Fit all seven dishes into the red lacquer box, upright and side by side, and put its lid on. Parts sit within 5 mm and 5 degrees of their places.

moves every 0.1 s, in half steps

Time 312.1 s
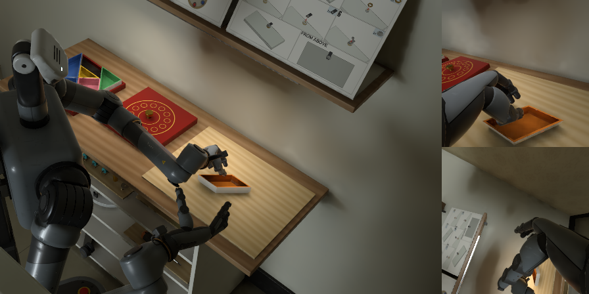C545 R515750455513486598595530491096t517487622i529606623m506607625r482607621e420812409 L540834560555583502507498400020t516471623i525435624m506435624r487460566e441797584

L500502500
hold
hold
L500504500
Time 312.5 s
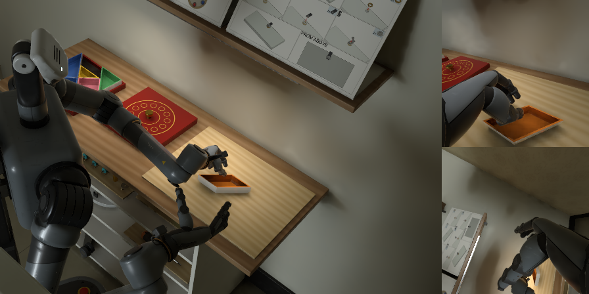C545 R515750455513486598595530491096t517487622i529606623m506607625r482607621e420812409 L540835561555583502507498400020t516471623i525435624m506435624r487460566e441797584

L500510500
L500520500
L500528500
L497532499
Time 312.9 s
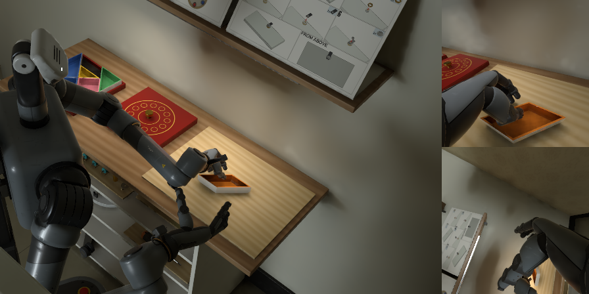C545 R515750455513486598595530491096t517487622i529606623m506607625r482607621e420812409 L540839561555583502507498400020t516471623i525435624m506435624r487460566e440798583

L497530499
L500522500
L500514500
hold
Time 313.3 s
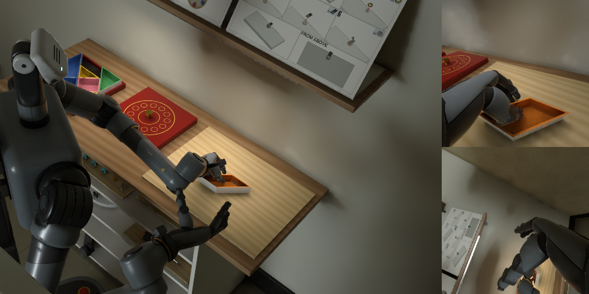C545 R515750455513486598595530491096t517487622i529606623m506607625r482607621e420812409 L540843560555583502507498400020t516471623i525435624m506435624r487460566e440799582

Lr500500501
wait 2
Lt500496500i500504500m500504500
L500504500502500499500
Li500504500m500504500
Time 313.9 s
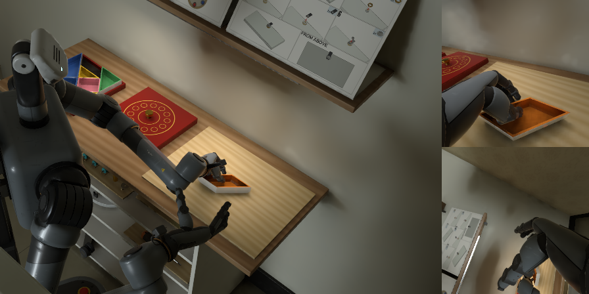C545 R515750455513486598595530491096t517487622i529606623m506607625r482607621e420812409 L540843560555584503507499400013t516468623i525438624m506439624r487460566e440799582

Lt500497500i500504500m500504500
Lt500497500i500504500m500504500
Li500505500m500504500
Lt500497500i500505500m500504500
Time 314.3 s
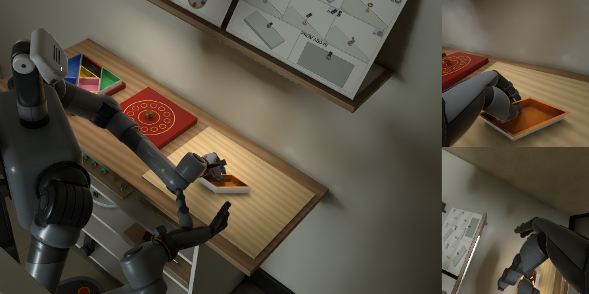C545 R515750455513486598595530491096t517487622i529606623m506607625r482607621e420812409 L540843560555584503507499400006t516465623i524443625m506443624r487460566e440799582

Lt500497500i500505500m500504500
Lt500497500m500500501
Lt500497501i500500499m500499500
L500502500t500501500i500502499m500501499e502496504
